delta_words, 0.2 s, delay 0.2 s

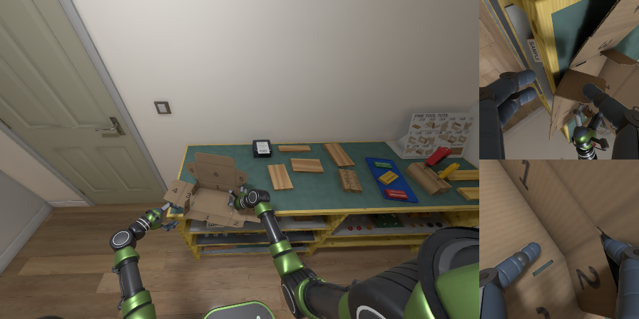R -27 808 538, -29 57 77, 64 -48 60, 51, tips 0 -31 145, 12 35 147, -12 40 147. L -312 785 399, 47 73 51, 15 -63 76, 54, tips 0 37 145, 12 -35 146, -12 -35 146. Base. Camera 840, 0 71 71, 100 0 0

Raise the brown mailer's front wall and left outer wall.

R down 15 near 1 tipnear 3 cw 2 tipright 4 open 4t500495501i500498500m500500500 L left 29 down 12 near 2 tipaway 9 cw 8 tipleft 16t500500500i500500500m500499500 B500500500
